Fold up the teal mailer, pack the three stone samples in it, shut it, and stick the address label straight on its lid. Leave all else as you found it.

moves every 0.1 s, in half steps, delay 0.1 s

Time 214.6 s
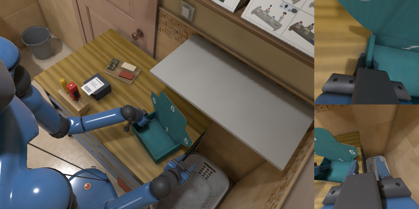C559 R551757332555557561574500433052e451756271 L507812409542586530558500418015e407755368

hold
hold
hold
hold
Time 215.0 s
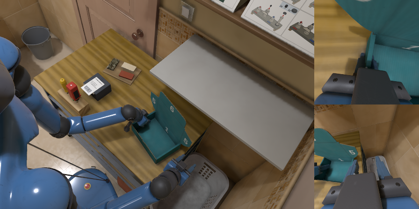C559 R551757332555557561574500433052e451756271 L507812409541586529558500418014e408755368

L500522500504500494522
L503504501
L503496501
L504492500
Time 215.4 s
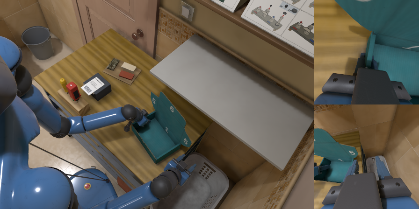C559 R552758333555557561574500433052e451756271 L507812409540587529558500418015e407756368

L502492499
L497486499
L485456491
L471424482
